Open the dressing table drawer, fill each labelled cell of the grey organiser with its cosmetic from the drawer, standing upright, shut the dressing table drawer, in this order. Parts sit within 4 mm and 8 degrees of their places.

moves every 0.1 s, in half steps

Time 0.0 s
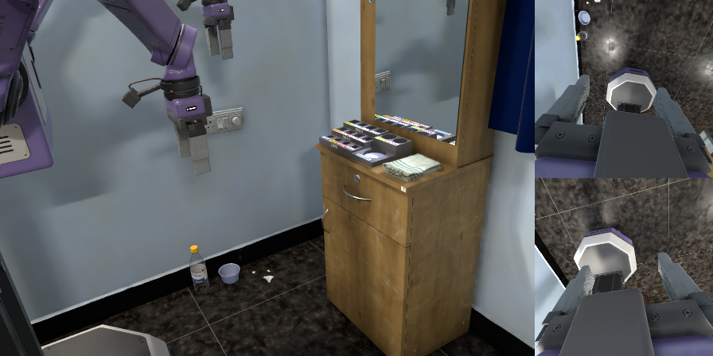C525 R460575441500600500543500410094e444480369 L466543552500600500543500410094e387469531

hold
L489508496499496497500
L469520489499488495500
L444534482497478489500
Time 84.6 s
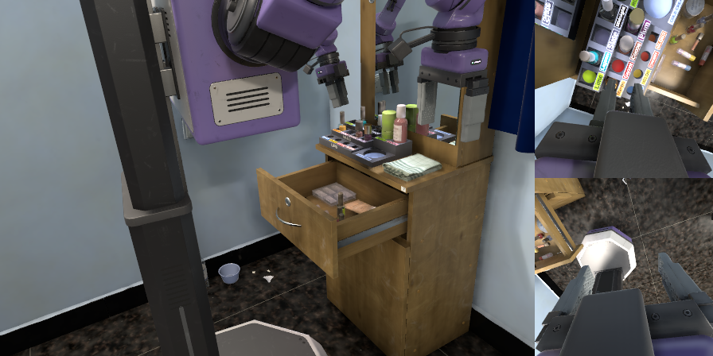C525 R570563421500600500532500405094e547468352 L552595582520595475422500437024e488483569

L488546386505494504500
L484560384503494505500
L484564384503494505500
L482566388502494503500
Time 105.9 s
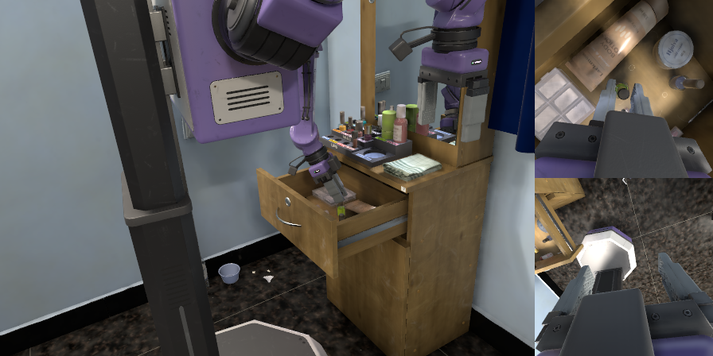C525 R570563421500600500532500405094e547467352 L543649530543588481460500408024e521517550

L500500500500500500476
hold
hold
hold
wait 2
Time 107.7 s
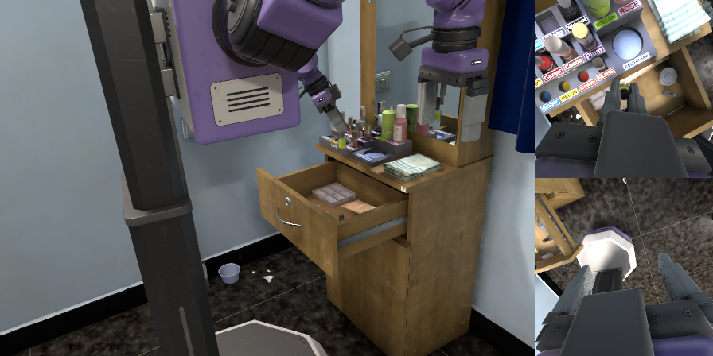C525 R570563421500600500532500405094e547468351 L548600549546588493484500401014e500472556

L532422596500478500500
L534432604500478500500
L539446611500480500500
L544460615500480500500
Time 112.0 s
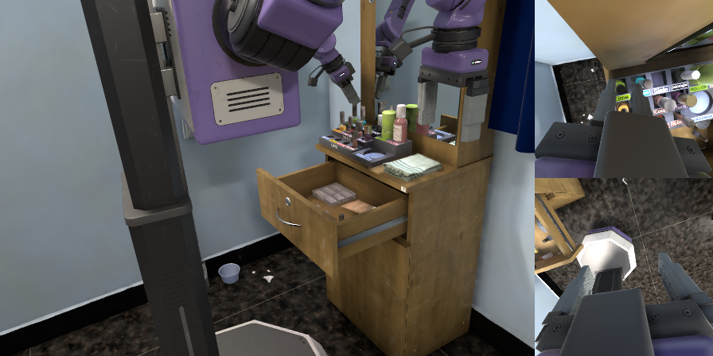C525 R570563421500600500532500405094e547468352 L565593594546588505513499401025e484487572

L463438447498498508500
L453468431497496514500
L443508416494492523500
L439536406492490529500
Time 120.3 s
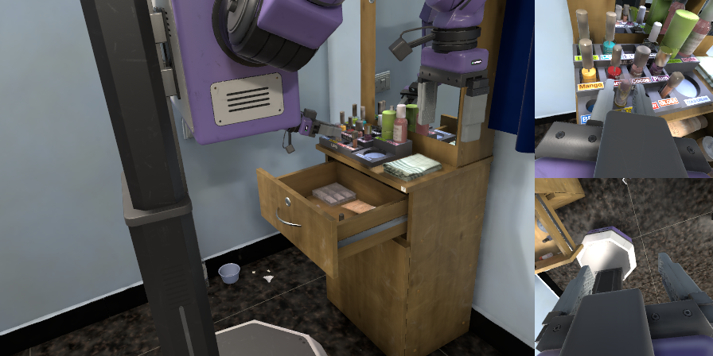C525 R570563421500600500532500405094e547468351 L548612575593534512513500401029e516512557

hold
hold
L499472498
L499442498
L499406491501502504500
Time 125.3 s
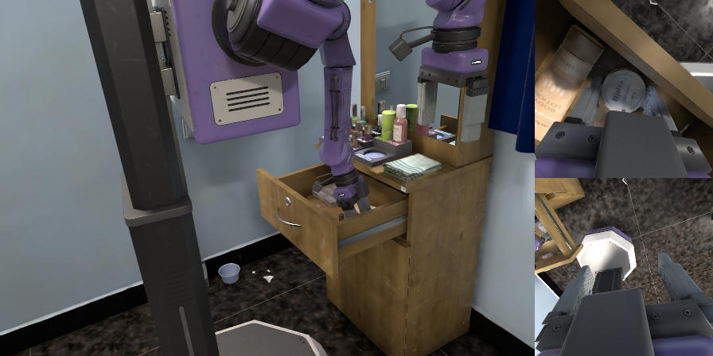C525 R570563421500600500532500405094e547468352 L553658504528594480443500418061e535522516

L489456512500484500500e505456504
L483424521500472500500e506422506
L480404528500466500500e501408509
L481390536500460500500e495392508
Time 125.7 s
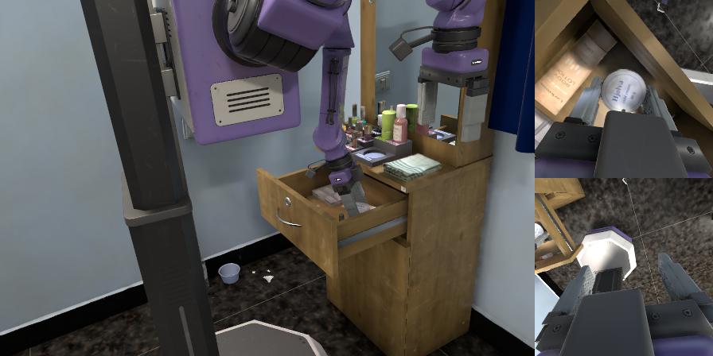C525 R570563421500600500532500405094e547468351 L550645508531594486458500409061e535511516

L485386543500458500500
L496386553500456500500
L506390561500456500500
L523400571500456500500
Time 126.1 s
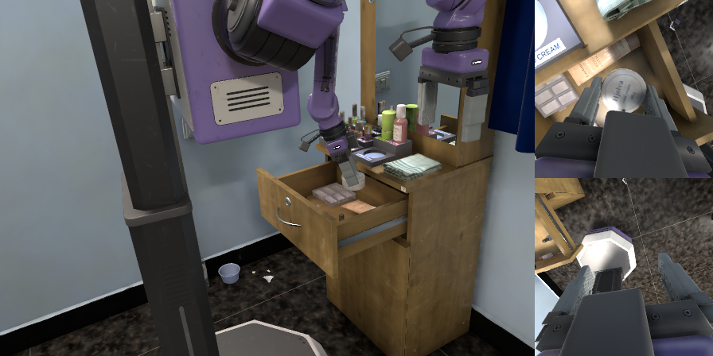C525 R570563421500600500532500405094e547468352 L549624517534594495484500401061e532491519

L537410579500458500500
L553426585500458500500
L567442588500458500500
L577466589500458500500
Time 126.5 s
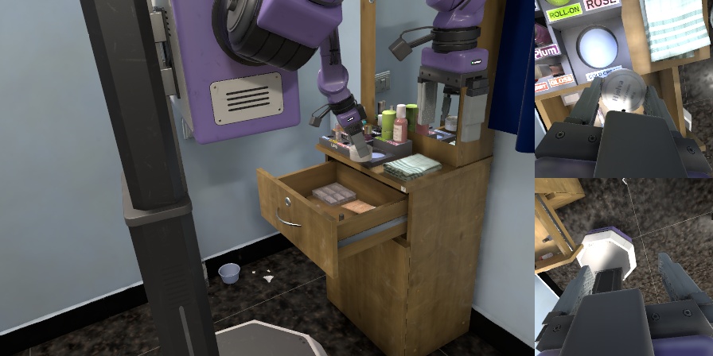C525 R570563421500600500532500405094e547468352 L559612532534594503510500400061e525478526

L575488582500460500500
L560510563500466500500
L542524542500474500500
L520520520
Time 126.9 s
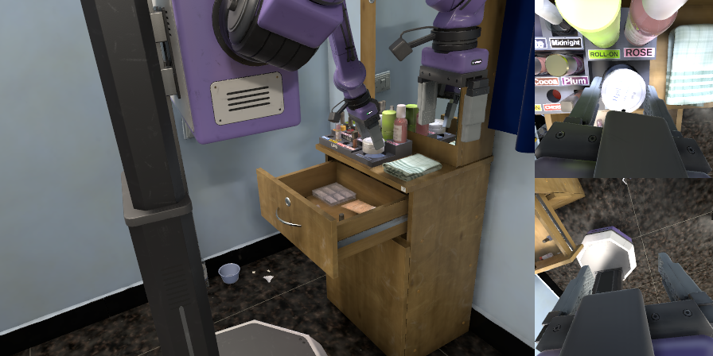C525 R570563421500600500532500405094e547468352 L569614543532594510529500404061e526481529

L507510507
hold
L500500500
hold
hold
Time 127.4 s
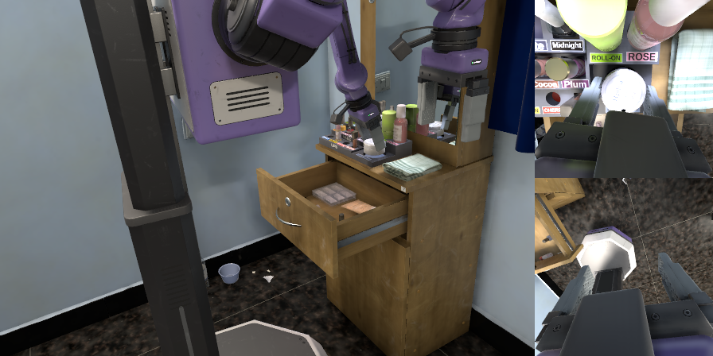C525 R570563421500600500532500405094e547468352 L570614544532594510530500405061e527483529

L500502500
L500506500
L500510500
L502512499
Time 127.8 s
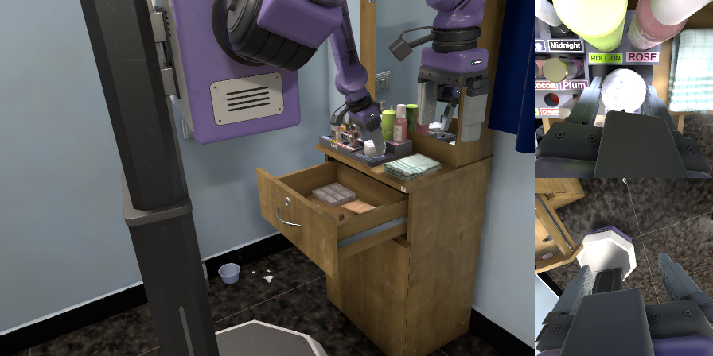C525 R570563421500600500532500405094e547468352 L570616544532594510530500405061e527484529

L500512500
L500514500
L500512500
L500508500
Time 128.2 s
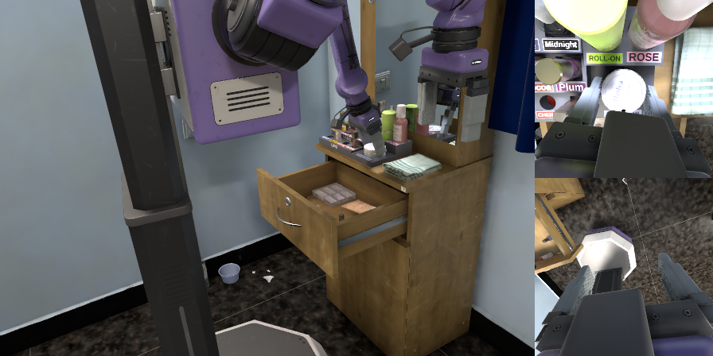C525 R570563421500600500532500405094e547468352 L570618544532594510530500405061e528486529

L500504500500500500510
L499502498500500500506
hold
hold
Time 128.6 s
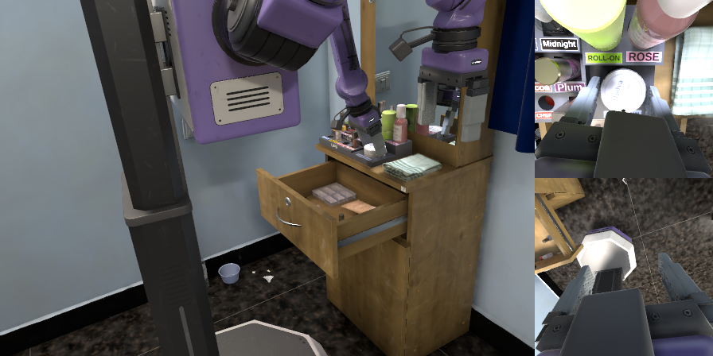C525 R570563421500600500532500405094e547468352 L570618543532594510530500405067e528487529

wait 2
L491482497498498504500
L478466493497496509500
L452462486493494514500
L428478480492492517460
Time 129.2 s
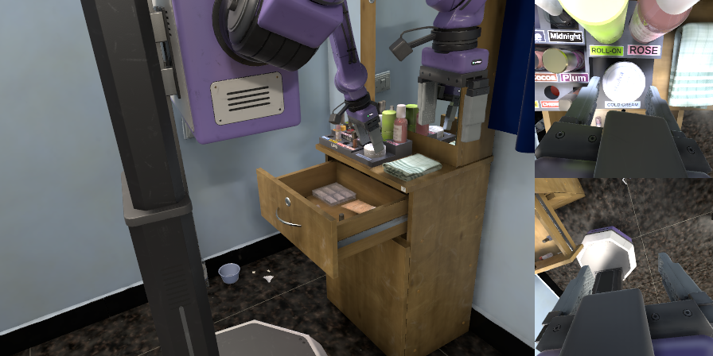C525 R570563421500600500532500405094e547468352 L566614542528596509532499405067e526482529

L405510478491490523500
L393536479490488525500
L390560485489488526500
L394574490487488528500
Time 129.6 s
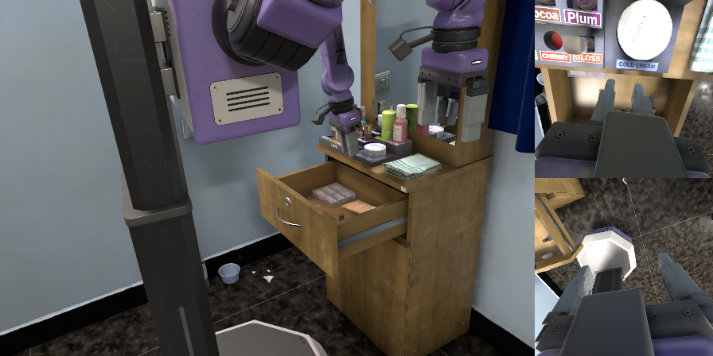C525 R570563421500600500532500405094e547468352 L549618538514599504538499408027e525482531

L401584498487488528500
L408590502487488528500
L416594507489490527500
L426594507490490525500
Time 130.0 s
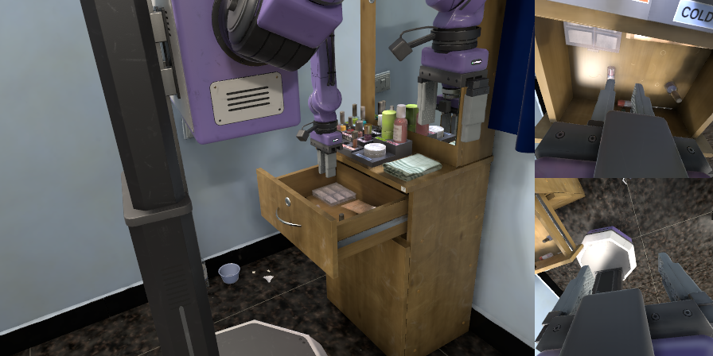C525 R570563421500600500532500405094e547468351 L532634539497600497545498411027e527495539

L442586507491490523500
L458570506493492519500
L478544503
L491520501498498504500
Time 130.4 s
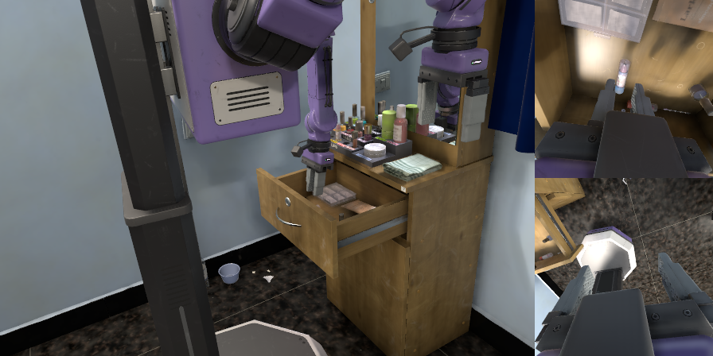C525 R570563421500600500532500405094e547468351 L523647540485599492550500413027e526509543

hold
L500498500
hold
L500502500
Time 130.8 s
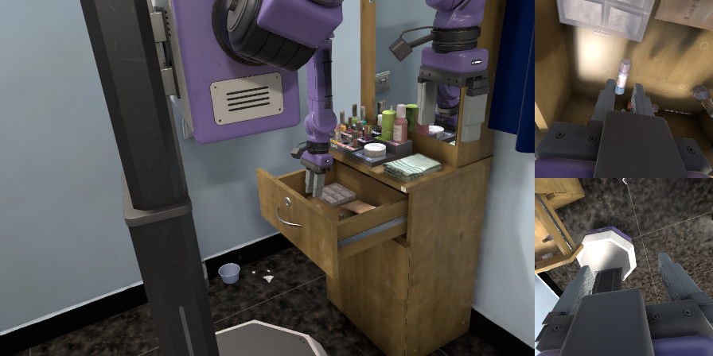C525 R570563421500600500532500405094e547468352 L523648539485599491550500413027e526510543

L497522499
L493544497
L490558495
L490560495
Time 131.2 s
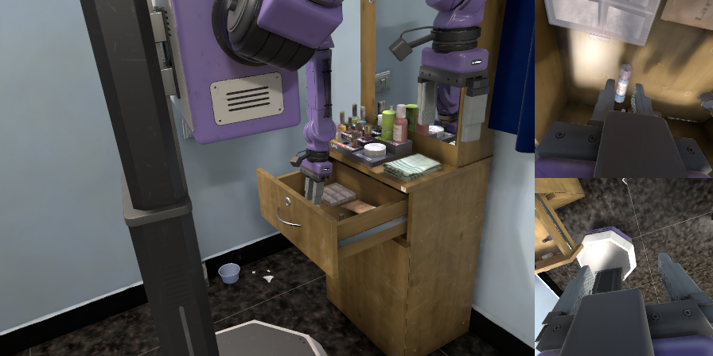C525 R570563421500600500532500405094e547468352 L522655539485598491550500413027e526516543

L492552495500502500500
L495540496
L496522498
hold
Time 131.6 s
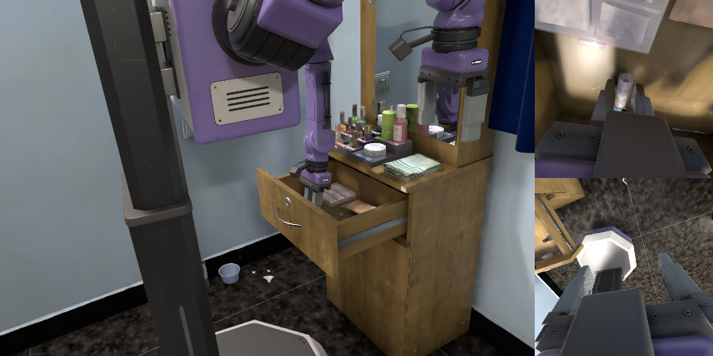C525 R570563421500600500532500405094e547468352 L521662538485598491549500413027e525524543

hold
L500500500500500500473
hold
hold
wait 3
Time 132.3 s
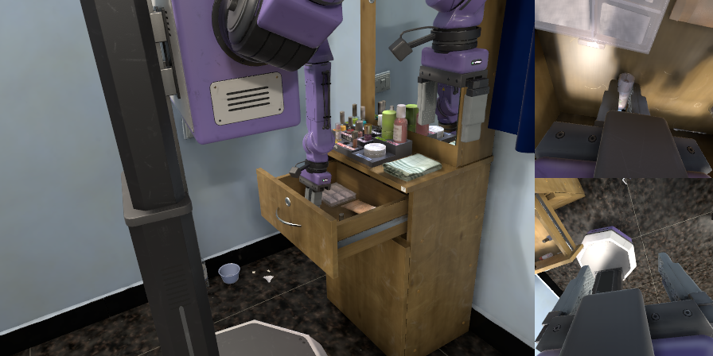C525 R570563421500600500532500405094e547468352 L521662538485598491549500413018e525524542

L505480504505500492500
L512460507506502484500
L518438512510506472500
L519430514512508464500
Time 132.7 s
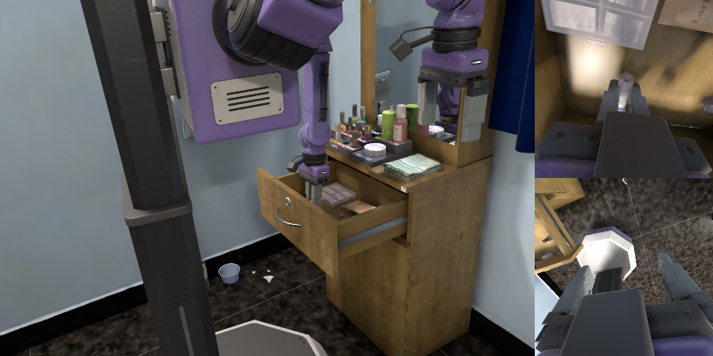C525 R570563421500600500532500405094e547468352 L523655540496600496547498412018e526518543

L519424519513508458500
L520422523514508455500
L524422525514510455500
L523422528514510455500
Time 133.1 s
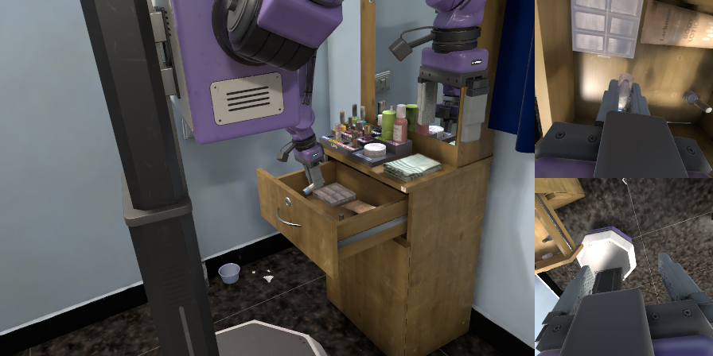C525 R570563421500600500532500405094e547468352 L527641544523597504541494409018e523505547

L523424532517510456500e478454521
L523424535517508456500e475462524
L522426538515508454500e475470524
L524426541514508455500e466474532
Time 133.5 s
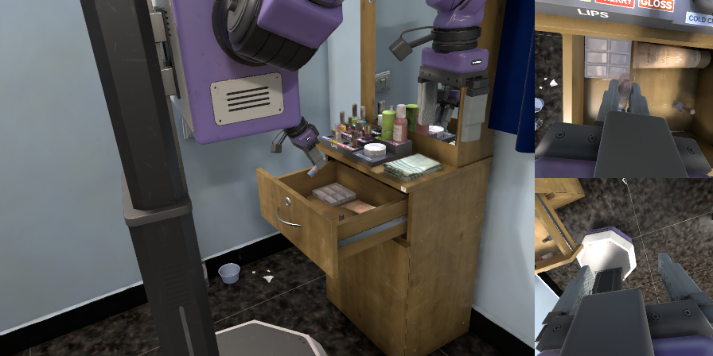C525 R570563421500600500532500405094e547468352 L530627550548587511535493406018e519498552

L523428547514510455500
L526430550515510454500
L524434556515510454500
L527438559515508454500
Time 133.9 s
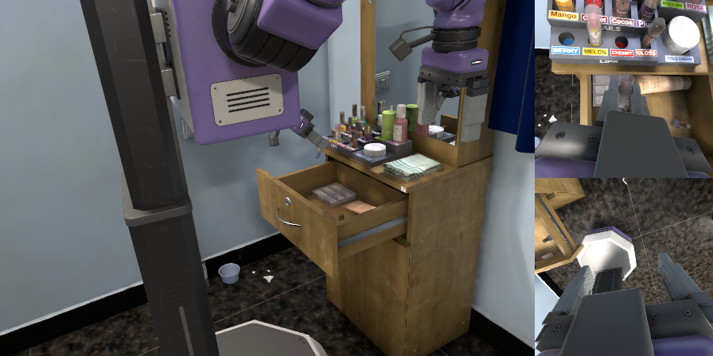C525 R570563421500600500532500405094e547468351 L535615559570570514527492404018e512494558

L525444565515508454500
L526450569515508454500
L526460574515510454500
L526470574515510454500
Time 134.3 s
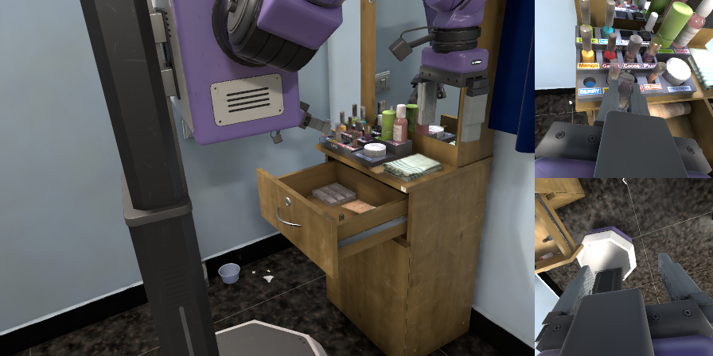C525 R570563421500600500532500405094e547468351 L540606571587546515520495402018e505497565

L526482574515510457500
L523492571514508460500
L519504559513506465500
L511510543510504472500
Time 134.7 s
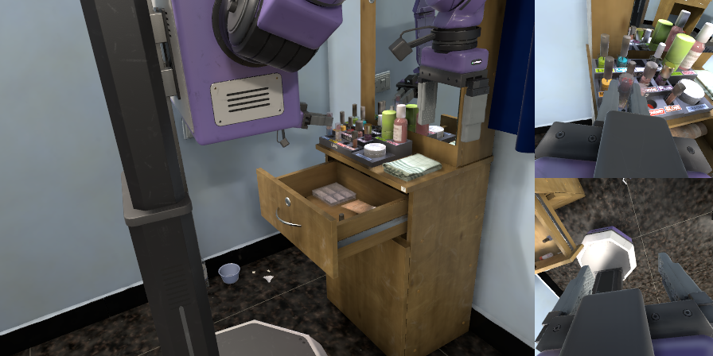C525 R570563421500600500532500405094e547468351 L544605583597522514514499401018e497508571

L505510523
hold
L501502502
L500500500500500500500
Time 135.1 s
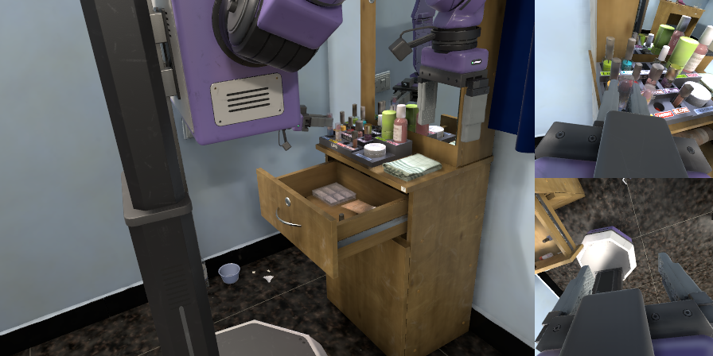C525 R570563421500600500532500405094e547468351 L544606585597518513514500401018e496513572

hold
L500500500
hold
L500504500
L500508500
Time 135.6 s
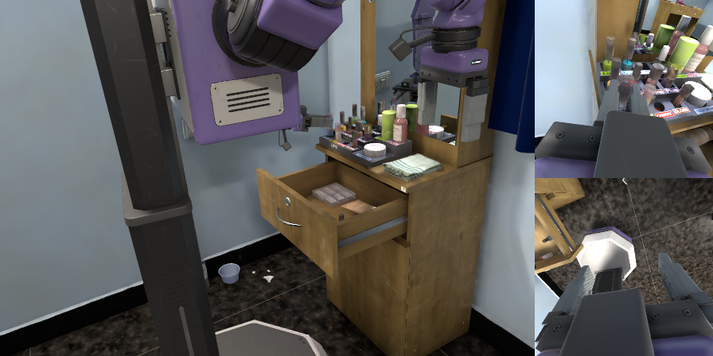C525 R570563421500600500532500405094e547468351 L544607585598517513513500401018e496513572

L500512500
L500514500
L500514500
L500514500
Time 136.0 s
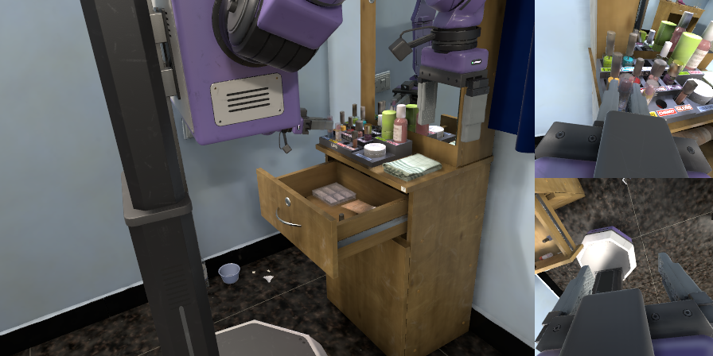C525 R570563421500600500532500405094e547468351 L544609585598517513513500401018e496516571

L499514498
L500514500
L500514500498500501511
L500510500
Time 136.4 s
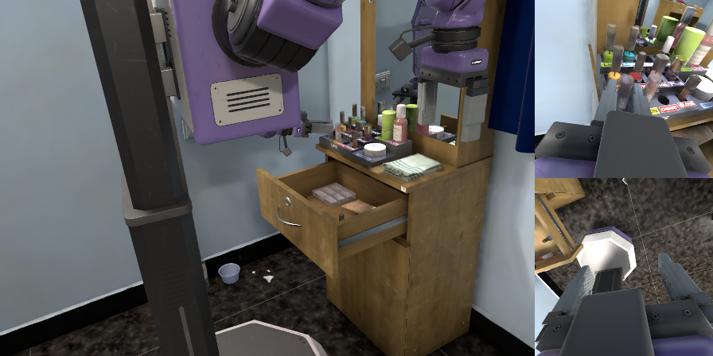C525 R570563421500600500532500405094e547468351 L544612585598518513514500401029e496518571

hold
hold
hold
hold
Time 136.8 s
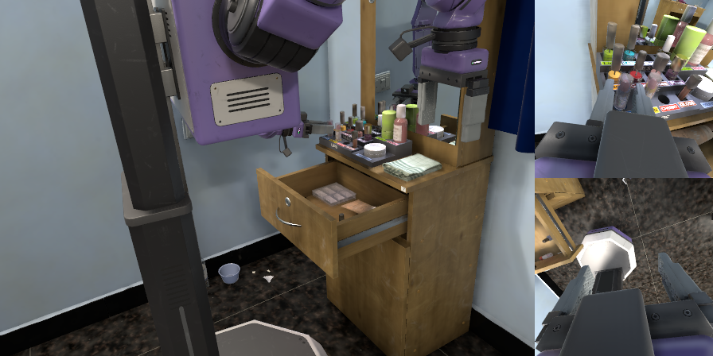C525 R570563421500600500532500405094e547468351 L544612585597518513514500401029e496519571

hold
hold
hold
hold
L501472497
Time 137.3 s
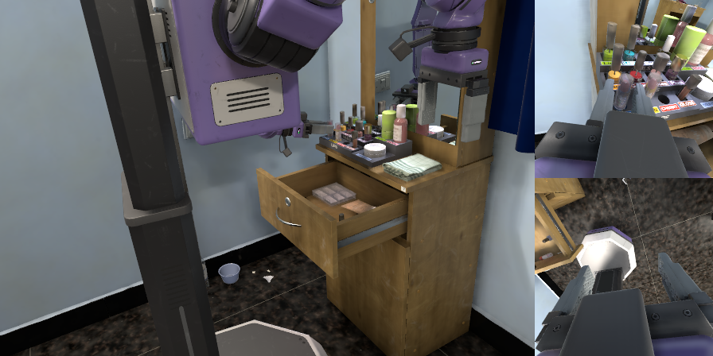C525 R570563421500600500532500405094e547468351 L544612585597518513513500401029e496518571

L501442497
L503404491
L504386481502500499495
L508382464500500500500
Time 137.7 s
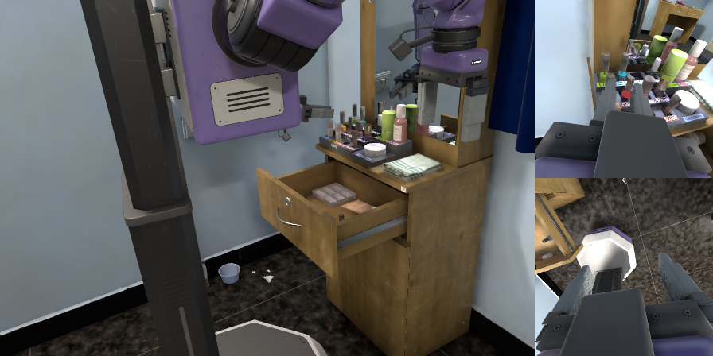C525 R570563421500600500532500405094e547468352 L544596582597518513514500401024e495504571

L511394443499500503500
L513428417499502510500
L513466396499502520500
L512510383496502531500
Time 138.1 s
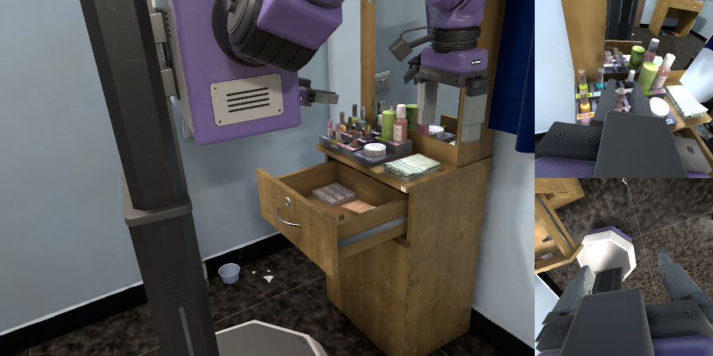C525 R570563421500600500532500405094e547468352 L547584568596526513513500401024e498487566

L509542377495502539500
L501566377495502544500
L496578381494502547500
L491584384496502548500
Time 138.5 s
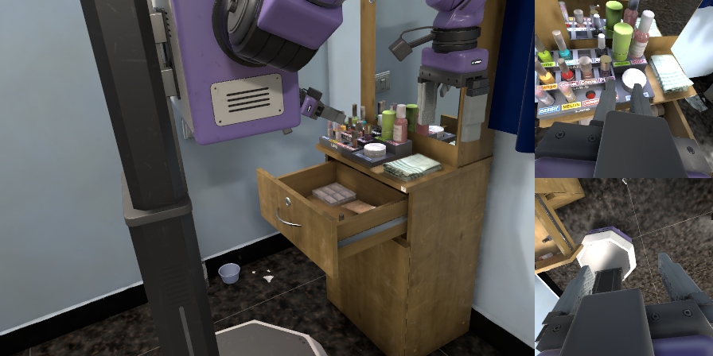C525 R570563421500600500532500405094e547468352 L547596546585551511513500401024e509485557

L489588388496502548500
L486590390496504548500
L485592393493502548500
L482592395493502548500
